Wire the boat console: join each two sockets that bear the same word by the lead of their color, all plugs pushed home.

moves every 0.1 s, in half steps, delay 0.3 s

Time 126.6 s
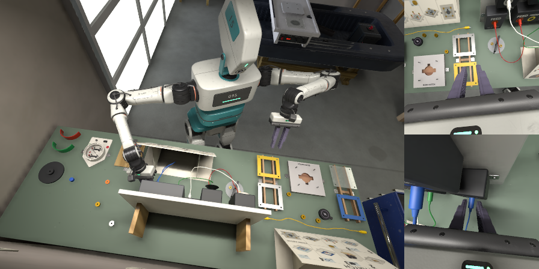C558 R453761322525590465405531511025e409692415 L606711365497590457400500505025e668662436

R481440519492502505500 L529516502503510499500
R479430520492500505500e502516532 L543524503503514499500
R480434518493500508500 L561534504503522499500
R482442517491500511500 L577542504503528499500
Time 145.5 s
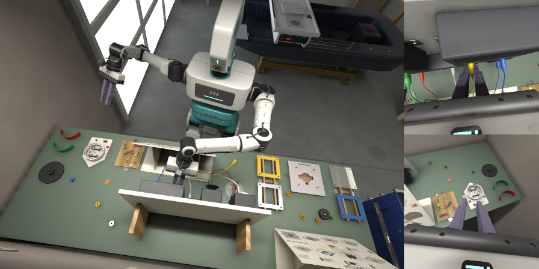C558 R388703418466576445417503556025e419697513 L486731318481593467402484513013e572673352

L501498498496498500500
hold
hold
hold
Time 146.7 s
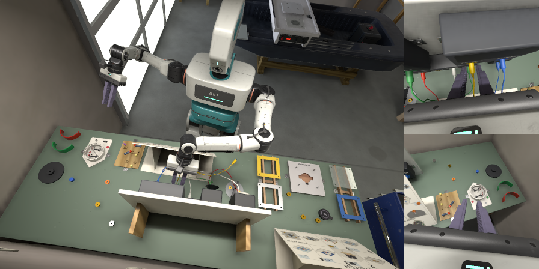C558 R395704414471577443412503548025e419696513 L486728319481591464402485512025e574670352

R607518455511448493500 L566460514505502496500
R609518456513446494500 L590488510505502496500
R608518458512446496500 L603502508504502498500
R607518459511448497500 L609504510502502497500e605500500
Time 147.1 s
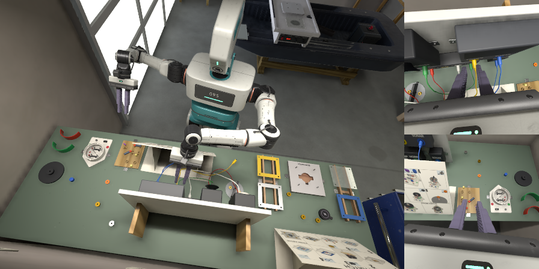C558 R418708405496582443401504513025e413693505 L494714322482592465402485512025e582664352

R607518462510450499500 L609502510502502497500
R605520466509452501500 L609500510
R604522467506454501500 L609498510
R605524470506456501500 L610498511502502497500
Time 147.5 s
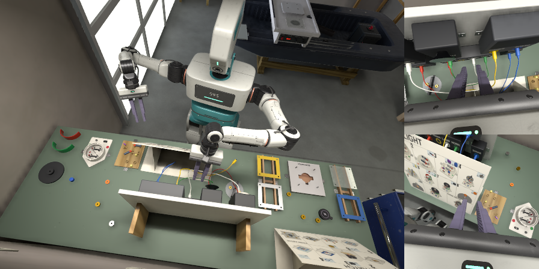C558 R442712396519587454404507474025e404685488 L516714324483593466402487514025e604664352

R605526473505458503500e490464393 L610498511500502496500
R606528475502458504500e500468388 L610500508499500497500
R606526480500460504500e510474387 L608502507498500499500
R607530485498460503500e519482388 L609502505497500498500
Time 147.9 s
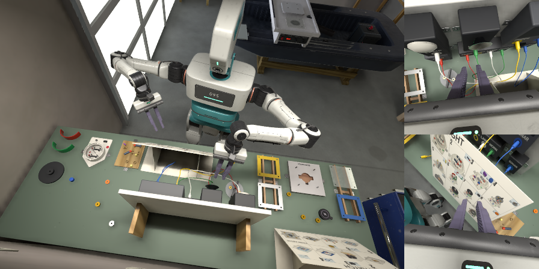C558 R466718389531590468419508443025e400677464 L540714327484593467402488515025e627668359

R607532490495460504500e526486392 L609502505498498496500
R606532494491460504500e535490395 L609502505498498496500
R604532498489458503500e545496399 L609502505496498495500
R605532500489456503500e554500399 L611500506497498493500
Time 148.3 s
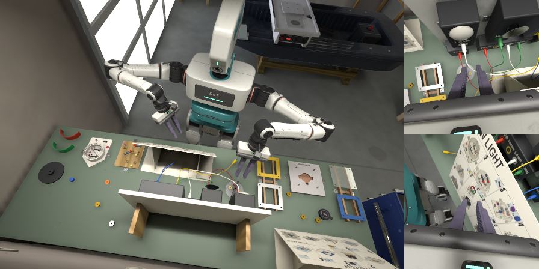C558 R490724386536591479440505420025e405672438 L565714329485592465402489515025e647673372

R605532496490452501500e566506399 L611498506497498493500
R603532492492450502500 L609496505495498492500
R601532488493450503500 L606496506495498492500
R600534486493448503500 L602496506497496493500
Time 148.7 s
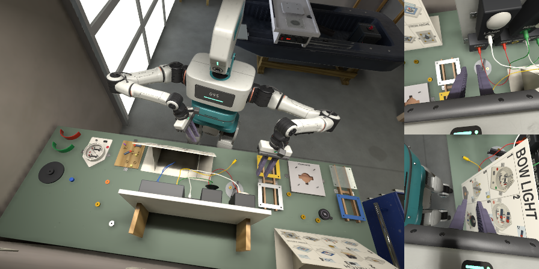C558 R513732386539591485470497405025e417672415 L589714330488592462401493514025e661680390

R597540482495448504500 L581498505497496493500
R594548480494448506500 L555498503
R588556478492448505500 L526498499
R584562476491450504500 L507500500
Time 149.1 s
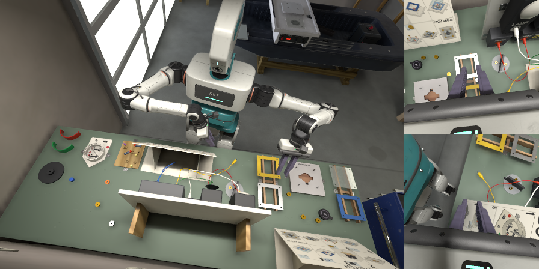C558 R536740383540592497510493401025e438677396 L612713332493591459401498512025e667685406

R577568474492454502500
R569568472491456499500
R550556476493466500500
R532538482496478500500
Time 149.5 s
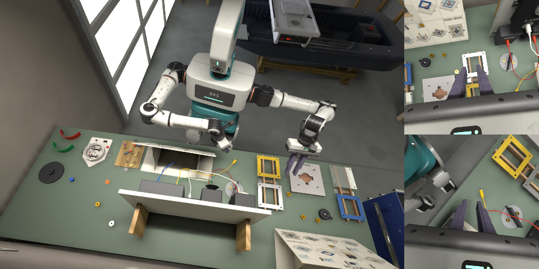C558 R556752379535593508548490413025e461686387 L617713332494591458401499512025e668686408

R513520489497488498500
hold
hold
hold
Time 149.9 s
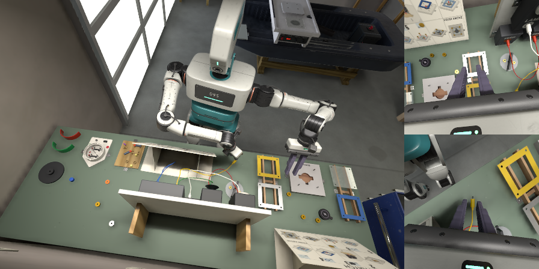C558 R566763375533594513567487427025e472692385 L617713332495591458401499512025e668686408

R503514495
R505530491500498500500
R503544490499496502500
R503548490
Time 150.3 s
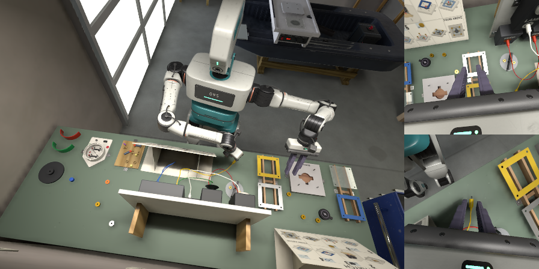C558 R566764375533594512567486427025e472693386 L617713333494591458401499512025e668686408

R503538495500498500500
R501522498
R500512500
R500506500
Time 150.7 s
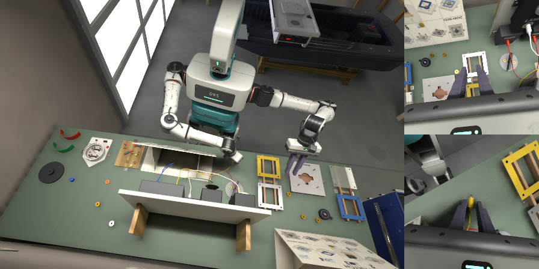C558 R567773373532594513569486429025e475698386 L617713332495591458401499512025e668686408

hold
R498502499500500500475
hold
hold
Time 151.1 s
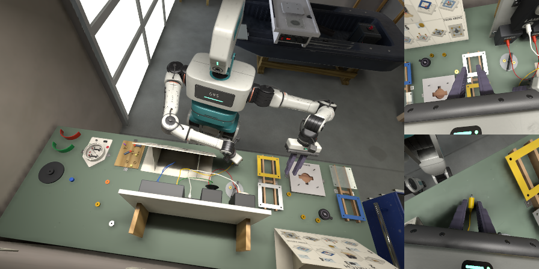C558 R567775373532594513569486429025e475699386 L617713333494591458401499512025e668686408

hold
hold
hold
hold
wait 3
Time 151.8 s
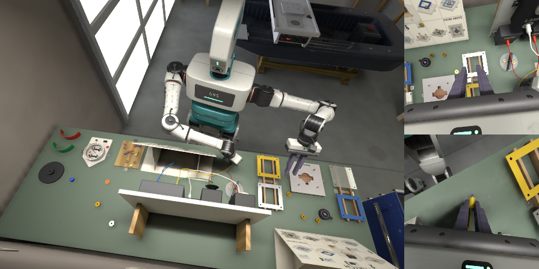C558 R567776373532594513569486429013e475699386 L617713332494591458401499512025e668686408

R502494501501504498500
R502484501501506498500
R502470501502508497500
R502460501503512495500
R501446498505516491500e475476499
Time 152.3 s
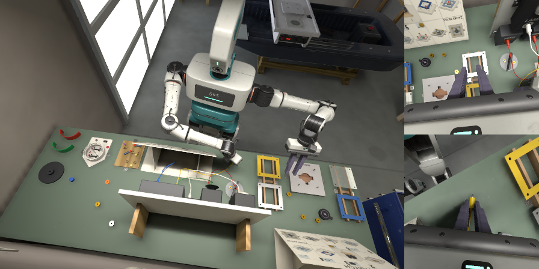C558 R567774373533593513567486427013e474698386 L617713332494591458401499512025e668686408

R500432496508522491500e469470500
R498414492509528489500e464468502
R492402486513534487500e458460503
R487398476514538488500e456462506
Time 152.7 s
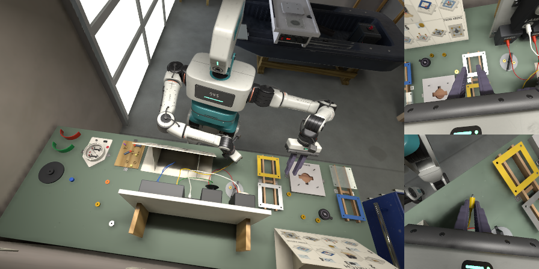C558 R567762372540591511556486419013e469693386 L617713332494591458401499512025e668686408

R482400468514540488500e458468507
R474406461513542487500e452466513
R467414454513542487500
R459428445512546488500
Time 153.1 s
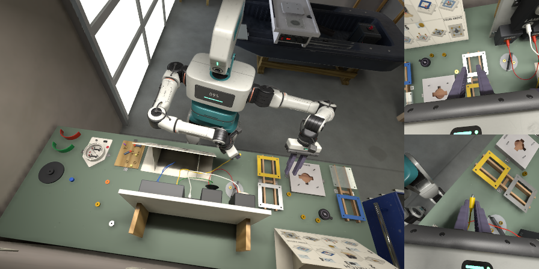C558 R565740367551586507530490405013e459685387 L617713332494591458401499512025e668686408

R451440438510548492500
R442454437507548492500
R435466437506550494500
R433476441507548497500
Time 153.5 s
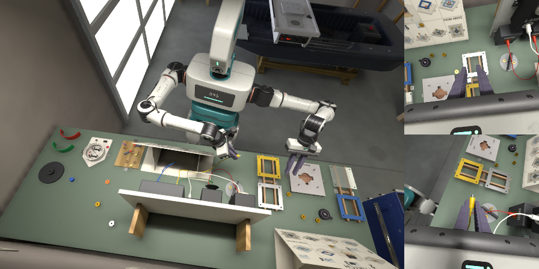C558 R556723355559581495494498400013e449678391 L617713332494591458401499512025e668686408

R433482448505544499500
R435488456504544500500
R437492462506544501500
R436500463509546501500
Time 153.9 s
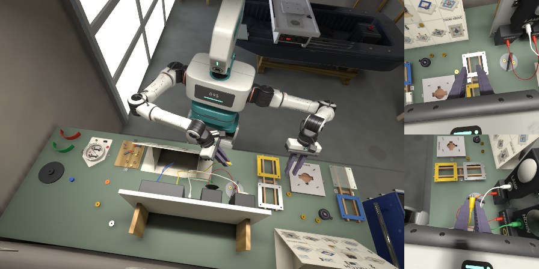C558 R541717342556580477459503409013e440674396 L617713332494591458401499512025e668686408

R434508462511548502500
R435522465513550501500
R439536470514550499500
R447556472517550499500
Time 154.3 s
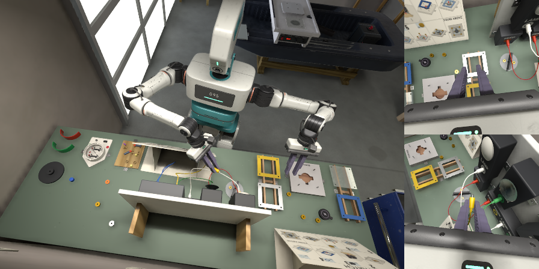C558 R527717334545582464430508429013e435669400 L617713332494591458401499512025e668686408

R457572474520548498500e511506490
R471586475520548498500
R484592476518546497500
R497592477516542493500
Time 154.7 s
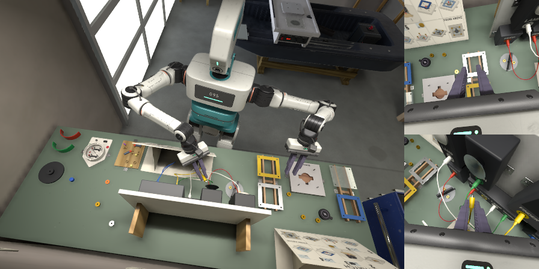C558 R515729327532587461409516462013e435670400 L617713332495591458401499512025e668686408

R506588478514538492500
R513580482510532495500
R517568487508526495500
R515548490505518496500
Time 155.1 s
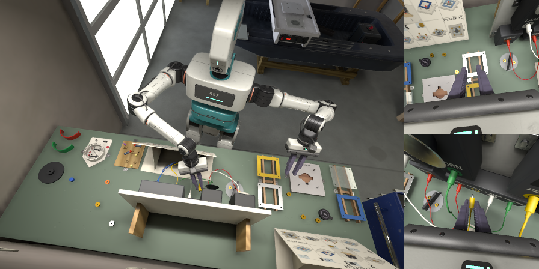C558 R514749322523591464403523496013e442677394 L617713332495591458401499512025e668686408

R510530495502510497500
R504514498501506498500
hold
R500500500
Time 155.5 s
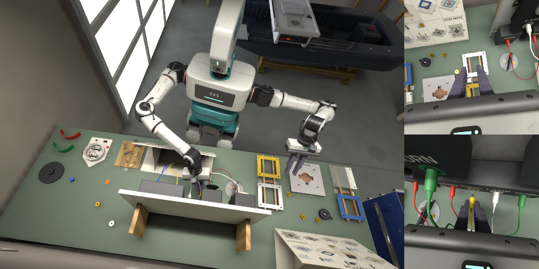C558 R517760320520591465404526511013e447683391 L617713332495591458401499512025e668686408

hold
R499500497
R499500490497498501500
R500502484495498501500
R500502484
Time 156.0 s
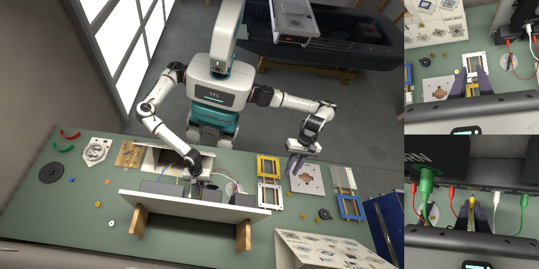C558 R517761319520592465404526513013e448684391 L617713332494591458401499512025e668686408

R498500487
R496500488
R495500485
R494498480
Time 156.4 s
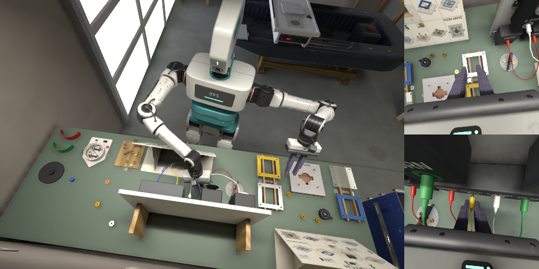C558 R517761316520591464404526511013e449685390 L617713332494591458401499512025e668686408

R491498476496502500500
R493500477
hold
hold
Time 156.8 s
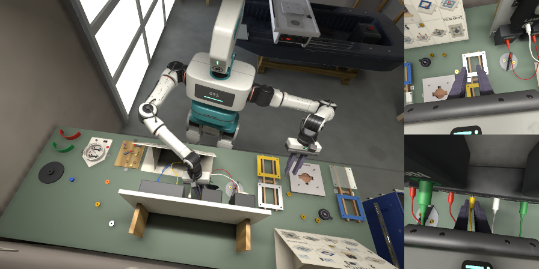C558 R517761316521591465404526511013e450685390 L617713333494591458401499512025e668686408

R492500474
R489500468
R489500465492504502500
R486500461
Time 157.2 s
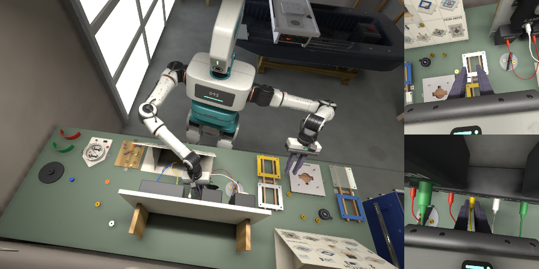C558 R517761315521591465404526511013e450685390 L617713333494591458401499512025e668686408

R485500463490504501500
R483500459
hold
hold
